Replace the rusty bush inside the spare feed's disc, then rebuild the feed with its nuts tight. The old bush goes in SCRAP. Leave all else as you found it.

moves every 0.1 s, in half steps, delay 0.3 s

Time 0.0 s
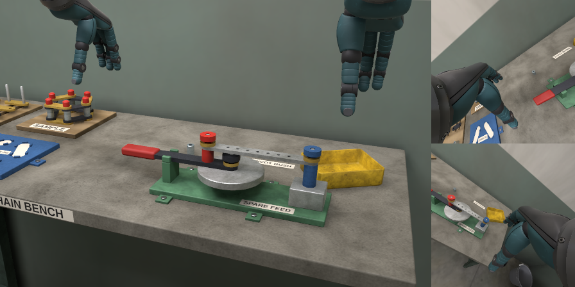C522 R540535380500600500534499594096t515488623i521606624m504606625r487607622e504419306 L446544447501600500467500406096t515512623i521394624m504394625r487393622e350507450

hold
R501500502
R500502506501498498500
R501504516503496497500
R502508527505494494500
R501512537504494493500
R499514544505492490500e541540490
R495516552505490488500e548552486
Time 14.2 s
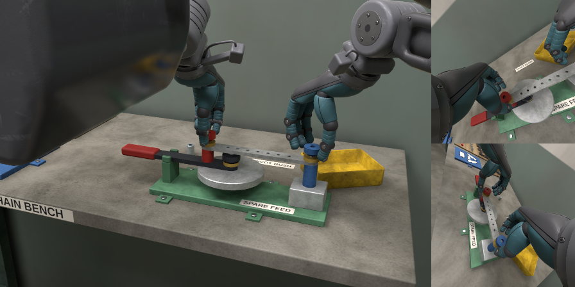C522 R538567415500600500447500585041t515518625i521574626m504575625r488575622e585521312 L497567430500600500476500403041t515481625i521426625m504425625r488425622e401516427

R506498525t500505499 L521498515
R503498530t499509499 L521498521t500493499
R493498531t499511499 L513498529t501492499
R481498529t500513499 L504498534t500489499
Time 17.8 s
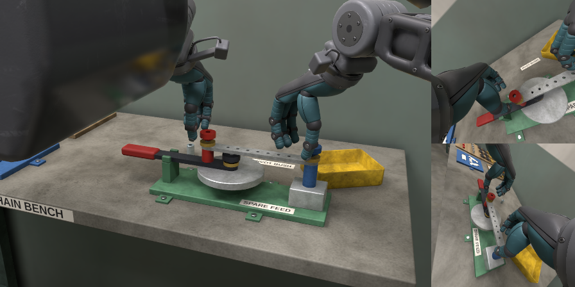C522 R531567415500600500447500585040t515519625i521574626m504575625r488575622e583523314 L492566435500600500476500403041t515481624i521426625m504425625r488425622e395515428

R537500524t494499499 L543500496
R523498541t492502499 L543498516t507498501
R512498538t494507499 L535498519t507494501
R516500518t499506499 L523498501t504491500e527494500
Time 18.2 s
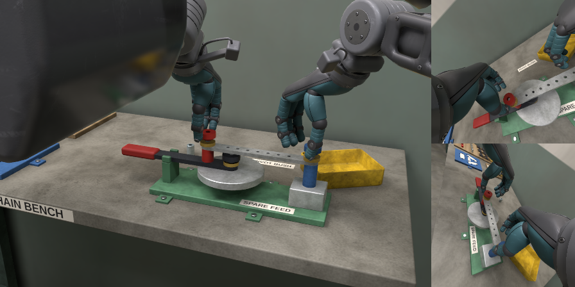C522 R535567416500600499447500585042t520517625i521574626m504575625r488575622e584522314 L496566432500600500476500403043t510483624i521426625m504425625r488425622e400516427

R518500482t501504500 L499500477t501492500
R503500449t502501500 L466500462t498498500
R473500444t503499501 L438502481t497501500
R443502463 L433502514
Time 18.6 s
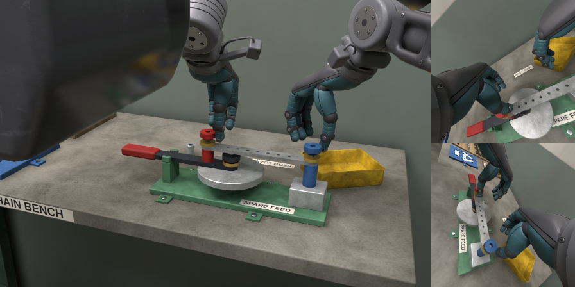C522 R539567422500600500447500585040t512519624i521574626m504575625r488575622e583524318 L503566434500600500476500403041t517481625i521426625m504425625r488425622e407516427

R441500497t501499500 L457500538
R463498524 L489498541
R497500524 L514500519
R523500508 L522500491
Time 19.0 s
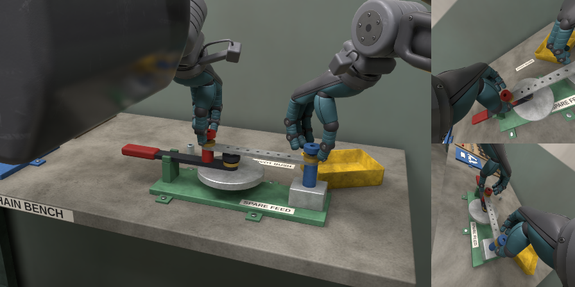C522 R536567413500600500447500585040t515519625i521574626m504575625r488575622e585521311 L494567430500600500476500403040t515480625i521426625m504425625r488425622e398516427

R535500500 L526500475t500501500e531500499
R540500509 L535500477e537498499
R535500525t495501500 L543498496t505501500
R521498542t494504500 L539498519
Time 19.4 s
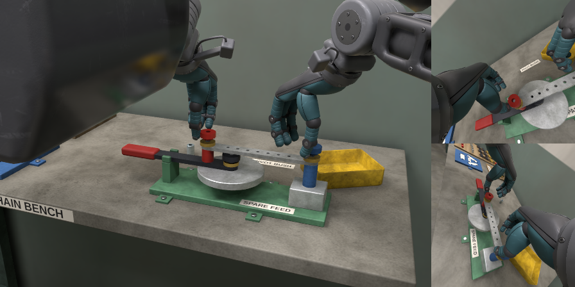C522 R532567416500600500447500585040t517519624i521574626m504575625r488575622e583524315 L494566435500600500476500403039t512479624i521426625m504425625r488425622e397515428

R511498536t496507500 L529498520t503495499
R515500516t499506500 L520500498t500496499
R515500479t501504500 L498502473t499497499
R496498445t502500500 L466502462t498499500
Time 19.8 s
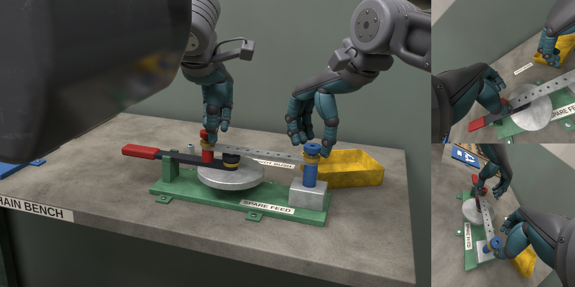C522 R538567418500600500447501585045t514514625i521574626m504575625r488575622e583523317 L501566432500600500476500403044t516484625i521426625m504425625r488425622e404515427

R480498439t502512500i500488500m500489500r500488500 L438500483t498501501
R481500464 L433500514e438490508
Rt501508500i500489500m500488500r500488500e505490494 L459500537
Rt501501499i500498499m500500499 L492500542
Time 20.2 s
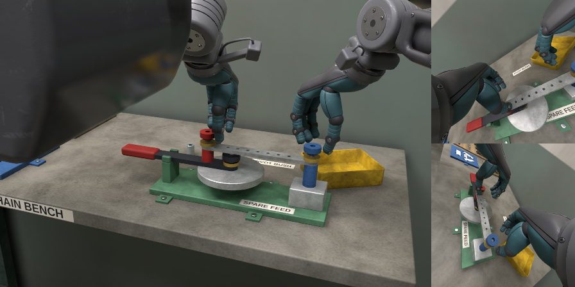C522 R540566418500600500447500585038t513521625i521574626m504575625r488575622e584522314 L501566430500600500476500403039t516480624i521426625m504425625r488425622e405516427

Rt501509497i500497498m500500499 L515500521
Rt501517495i500494498m500499499 L520500492
Ri499492498m500497499 L524498476
Rt500513496i499493498 L533500479
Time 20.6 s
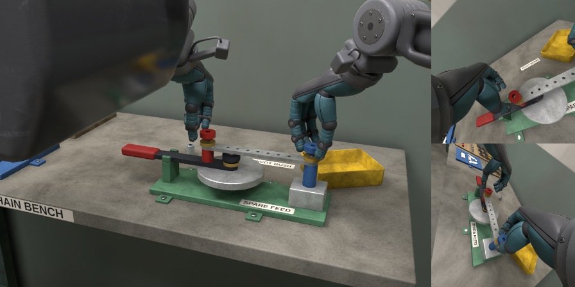C522 R538566413500600500447500585022t515527625i521564626m504565626r488561622e586519310 L492566435500600500476500403041t515481625i521426625m504425625r488425622e396514428

Rt500514496i499492498m500496499 L539498499t503497499
Rt500511497i500494498m500497499 L539498518t504495499
L530498518t502494499
Rt500513497i500492498 L523500499t500493499
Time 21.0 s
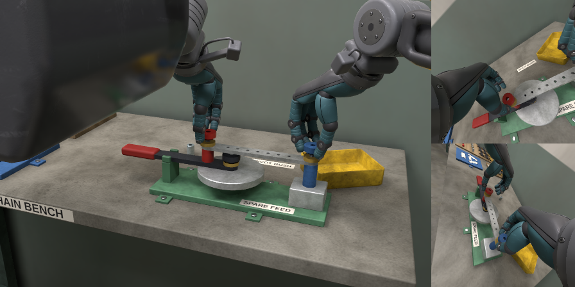C522 R538567413500600500447500585020t515530624i521564625m504566625r488561622e586519310 L497567432500600500476500403045t512485625i521426625m504425625r488425622e401515427

Rt500515496m501496499 L514500485t499495500
Rt500517495i499491498 Lt498500500
Lt498502500
Ri499491497m500495498
